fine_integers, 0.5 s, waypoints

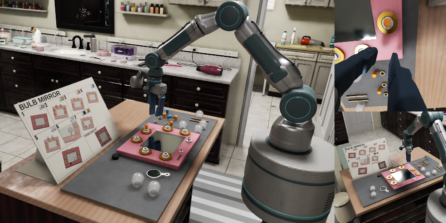R 598 213 110, 0 0 -100, 100 4 0, 27. Base. Camera -321 1061 609, 65 -67 -37, -70 -71 6
59778,21336,11017,-21766,-22645,-55,2748,0,0,0

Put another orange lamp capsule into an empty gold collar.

68715,4723,7762,-25240,-18746,-20,2748,-10,-4,-3
